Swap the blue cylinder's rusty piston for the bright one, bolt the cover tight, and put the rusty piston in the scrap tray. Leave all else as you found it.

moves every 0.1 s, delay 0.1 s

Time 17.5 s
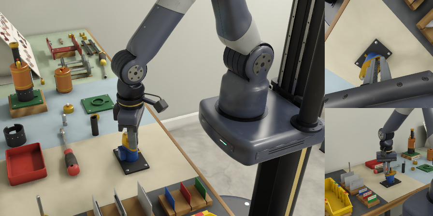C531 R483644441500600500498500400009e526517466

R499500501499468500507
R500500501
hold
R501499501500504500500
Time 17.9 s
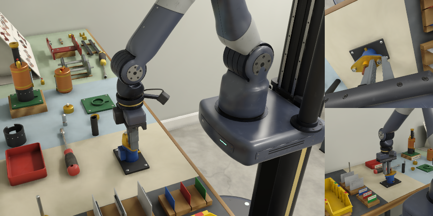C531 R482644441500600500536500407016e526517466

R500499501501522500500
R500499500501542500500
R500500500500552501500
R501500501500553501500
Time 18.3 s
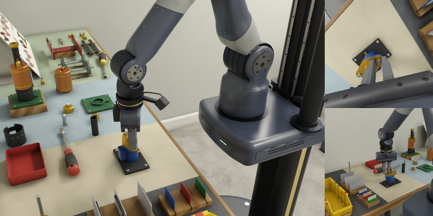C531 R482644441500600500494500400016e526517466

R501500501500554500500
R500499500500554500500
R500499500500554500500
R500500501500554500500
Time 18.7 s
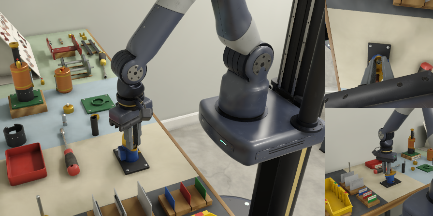C531 R482644441500600500424500435016e526517466

R500500501500554500500
R501500501501554500500
R501499501501553500500
R500499500500553500500
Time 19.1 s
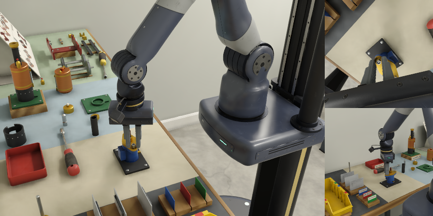C531 R482644441500600500400500510016e526517466

R500499500500554500500
R500500501500554500500
R500500501500554500500
R501500501500553500500
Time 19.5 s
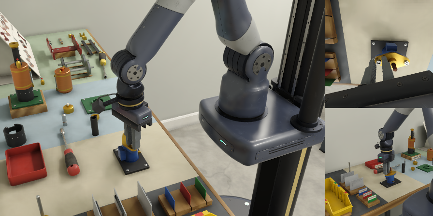C531 R482644441500600500438500579016e526517466

R501500501500554500500
R500499501501554500500
R500499500501553500500
R500500500500554501500
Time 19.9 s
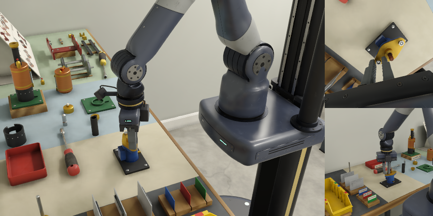C531 R482644441500600500514500599016e526517466

R501500501500553501500
R500499501500554500500
R500499500500553500500
R500500501500553500500
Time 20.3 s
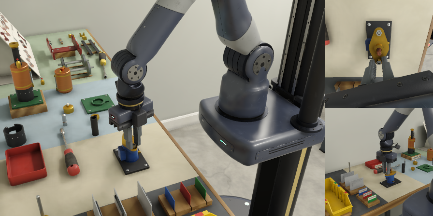C531 R482644441500600500581500559016e526517466

R501500501500554500500
R501500501500550500500
R500499500500531500500
R500499500500511500500
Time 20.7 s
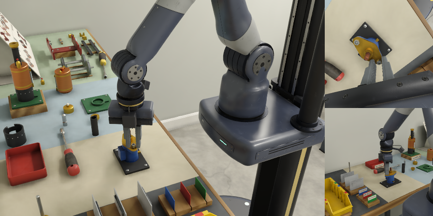C531 R482644441500600500599500488016e526517466

hold
R501500501500500500484
hold
hold
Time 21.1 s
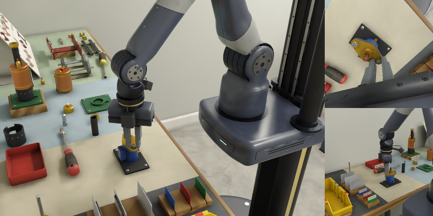C531 R482644441500600500599500484011e526517466

hold
hold
hold
R500499501500478500500
R500499501500455500500
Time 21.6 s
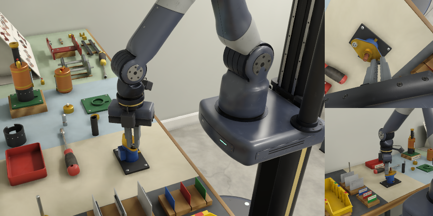C531 R482644441500600500599500488009e526517466

R500499501500447500500
R500499501500447500500
R500499501499446500500
R500499501499446500500
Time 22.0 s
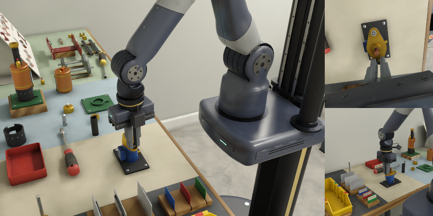C531 R482644441500600500578500562009e526517466

R500499501500447500500
R500499501500447500500
R500499501500446500500
R500499501500445500500
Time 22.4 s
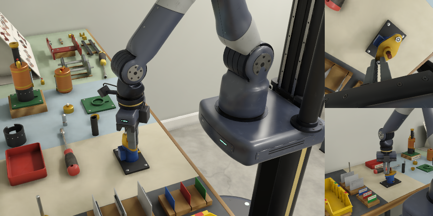C531 R482644441500600500511500599009e526517466

R500499501499445500500
R500499501499446500500
R500499501500447500500
R500499501500447500500
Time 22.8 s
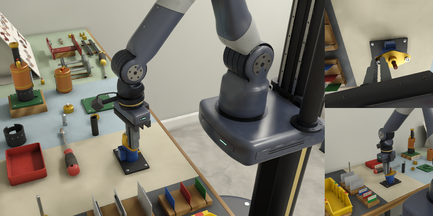C531 R482644441500600500435500576009e526517466

R500499501500446500500
R500499501500446500500
R500499501500446500500
R500499501500447500500
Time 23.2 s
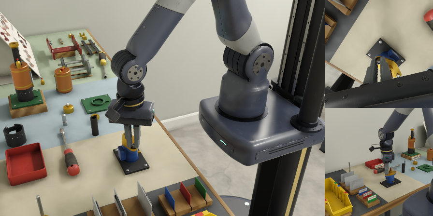C531 R482644441500600500400500505009e526517466

R500499501499447500500
R500499501499447500500
R500499501500447500500
R500499501500447500500
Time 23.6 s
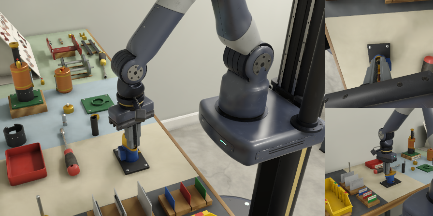C531 R482644441500600500427500432009e526517466

R500499501500446500500
R500499501500447500500
R500499501500447500500
R500499501500449500510
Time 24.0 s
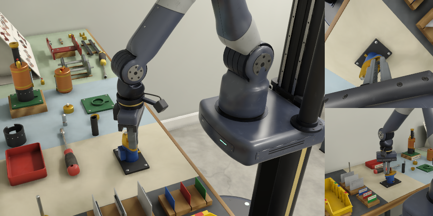C531 R482644441500600500498500400009e526517466

R500499501499468500507
hold
R500500501500498500500
R500500501500504500500
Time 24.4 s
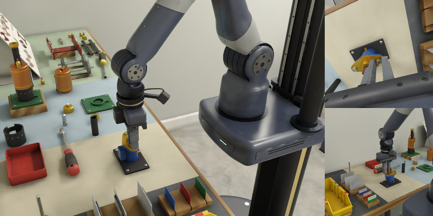C531 R482644441500600500536500407016e526517467

R501500500500523500500
R501500501500543500500
R500500501501552500500
R500499501501553500500
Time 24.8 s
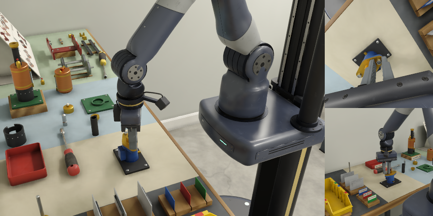C531 R482644441500600500494500400016e526517466

R500499500500554500500
R501499500500553500500
R501500501500553500500
R500500501500553501500
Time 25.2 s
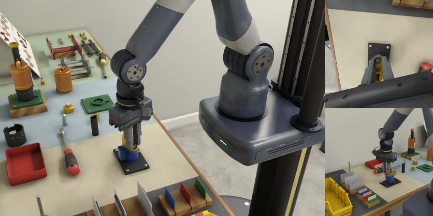C531 R482644441500600500424500435016e526517466

R500500501501553500500
R501499500501554500500
R500499500500553500500
R500500501500554500500
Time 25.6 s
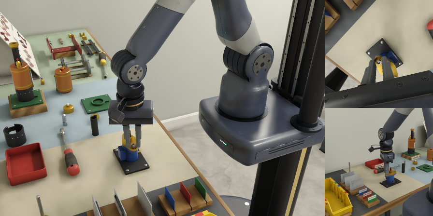C531 R482644441500600500400500510016e526517466

R500500501500554500500
R501499501500553500500
R501499501500554500500
R500500501501554500500
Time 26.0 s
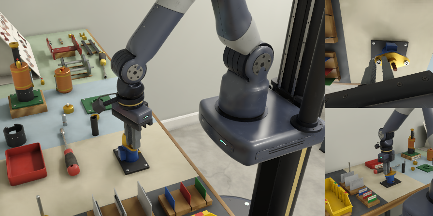C531 R482644441500600500438501579016e526517466

R500500500501554500500
R500499500500553501500
R500499501500554501500
R501500501500554500500
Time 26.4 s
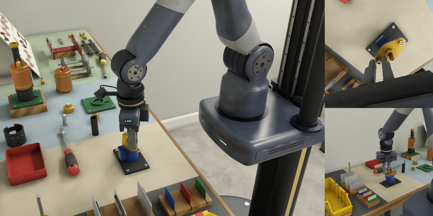C531 R482644441500600500514500599016e526517466

R501500500500553500500
R500500501500554500500
R500499501500553500500
R500499501500553500500
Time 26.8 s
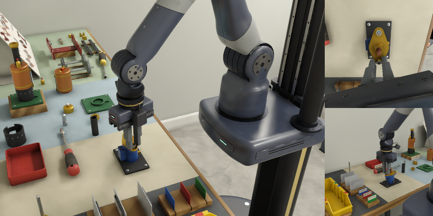C531 R482644441500600500581500559016e526517466

R500499500501554501500
R500500500501550501500
R501500500500532500500
hold
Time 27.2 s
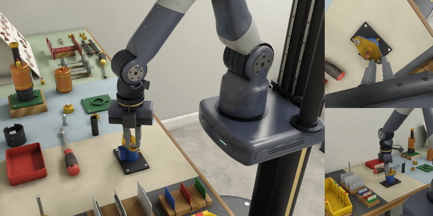C531 R482644441500600500599500488016e526517466

hold
R500499501500500500484
hold
hold
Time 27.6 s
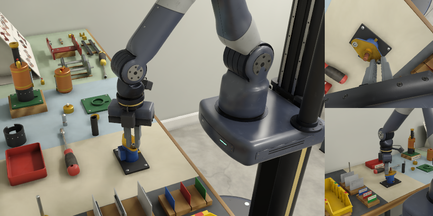C531 R482644441500600500599500484010e526517466

hold
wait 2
R500500501500477500500
R500500501499455500500
R500500501499448500500
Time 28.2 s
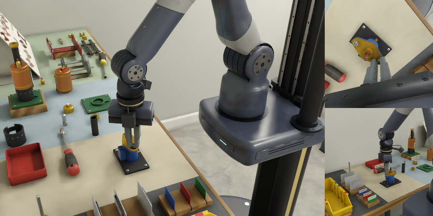C531 R482644441500600500600500498009e526517466

R500500501500447500500
R500500501500446500500
R500500501500447500500
R500500501499447500500
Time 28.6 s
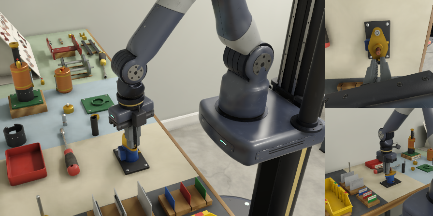C531 R482644441500600500572500570009e526517466

R500500501499447500500
R500500501500447500500
R500500501500446500500
R500500501500446500500
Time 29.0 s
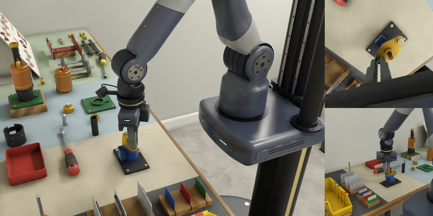C531 R482644441500600500500500600009e526517467

R500500501500446500500
R500500501500447500500
R500500501500446500500
R500500501500447500500
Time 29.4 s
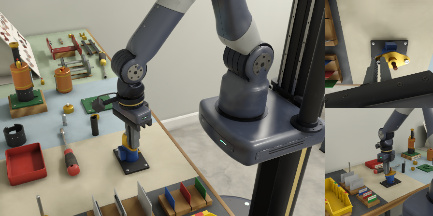C531 R482644441500600500427500569009e526517466

R500500501500446500500
R500500501500447500500
R500500501500447500500
R500500501500447500500
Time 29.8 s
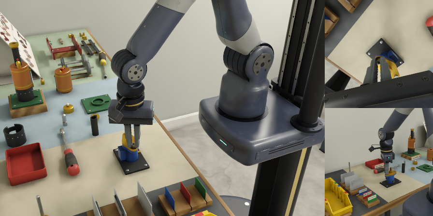C531 R482644441500600500400500495009e526517466

R500500501500446500500
R500500501499445500500
R500500501499445499500
R500500501500447500500
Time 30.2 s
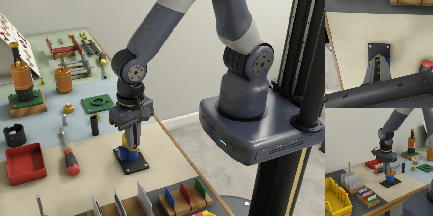C531 R482644441500600500434500425009e526517466

R500500501500447500500
R500500501500447500500
R500500501500450500510
R500500501500468500507
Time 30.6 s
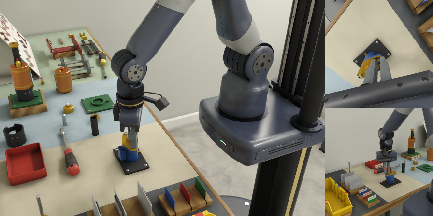C531 R482644441500600500508500400009e526517466

hold
R500499501500498500500
R500499501500503500500
R500499500500523500500
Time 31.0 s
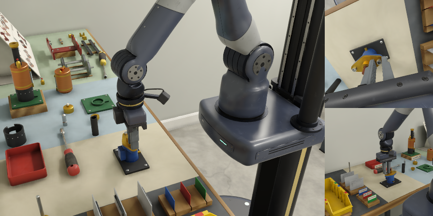C531 R482644441500600501536501407016e526517466

R500500500500543500500
R501500501500552501500
R501500501500554501500
R501499501500554500500
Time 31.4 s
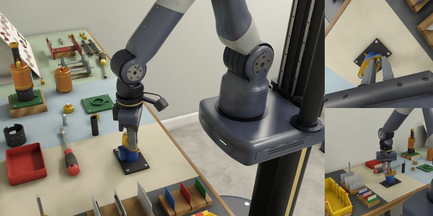C531 R482644441500600500484500401016e526517466

R500499500500554500500
R500500500500553500500
R500500501500553500500
R500500501500554500500
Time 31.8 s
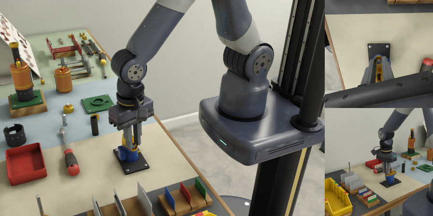C531 R482644441500600500418500443016e526517466

R500499501500554500500
R501499501501554500500
R501499501501553500500
R500500500500554500500
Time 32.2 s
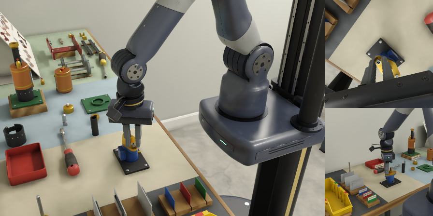C531 R482643441500600500402500520016e526517467

R500500500500553500500
R500500501500554500500
R500499501500553500500
R500499501500554500500
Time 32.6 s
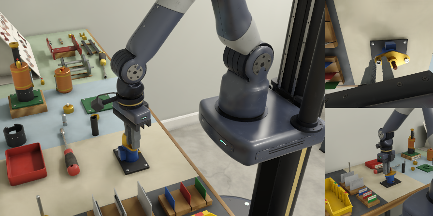C531 R482644441500600500446500584016e526517467

R500500500501553500500
R501500500501554500500
R501500501500554501500
R501499501500554501500
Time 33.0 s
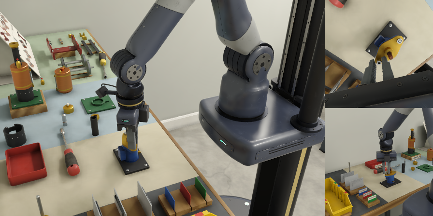C531 R482644441500600500524500597016e526517466

R500499501500553500500
R500500500500554500500
R500500501500555500500
R500499501500554500500
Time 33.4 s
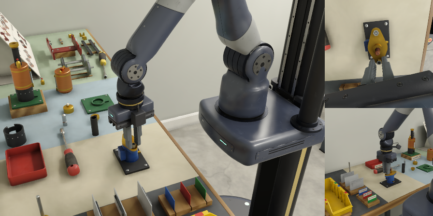C531 R482644441500600500587500550016e526517466

R500499501500549500500
R501500500500531500500
hold
R500500501500502500500
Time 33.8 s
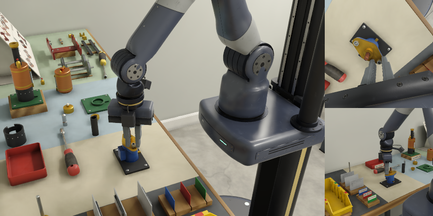C531 R482644441500600500599500486016e526517467

R500499501500500500484
hold
hold
hold
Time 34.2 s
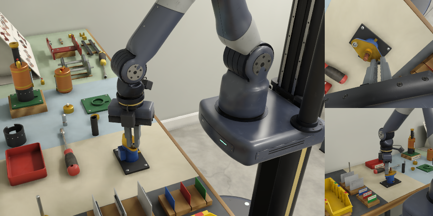C531 R482644441500600500599500484010e526517467

hold
hold
R500499501500478501500
R500499501500455501500
R500499501500447500500
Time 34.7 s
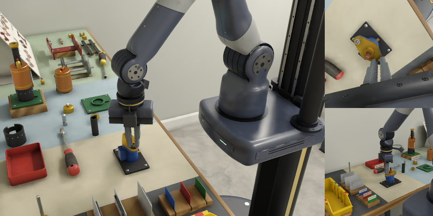C531 R482644441500600500600500507009e526517467

R500499500500447500500
R500499501500446500500
R500499501500446500500
R500499501500447500500
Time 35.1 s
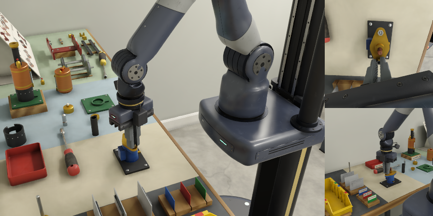C531 R482644441500600500565500576009e526517466

R500499501500446499500
R500499501500447499500
R500499501499447500500
R500499501499446500500
